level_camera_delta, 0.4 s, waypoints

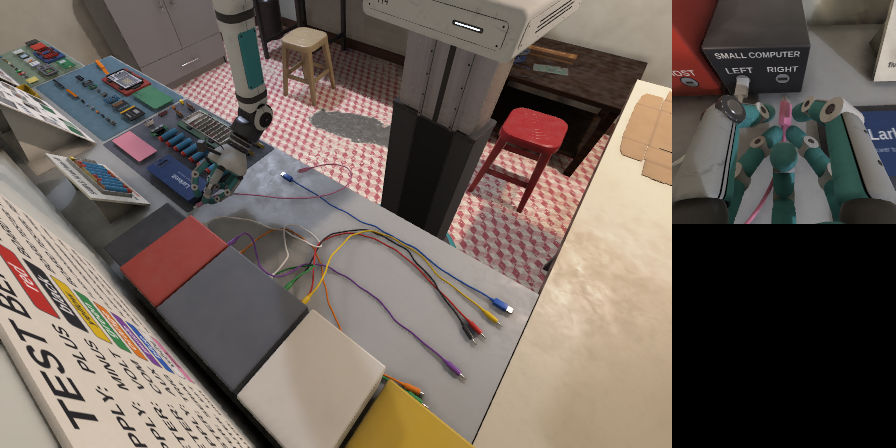R -357 619 557, -54 58 -62, -14 66 74, 23, tips 0 -29 147, 26 -9 146, 6 7 147, 12 -17 93, -8 -3 147. Base. Camera 669, -2 80 60, 100 3 0

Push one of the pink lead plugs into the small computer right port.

R497501496509498508498t500500500i500500500m498498499r500500500l502501499 B500500500
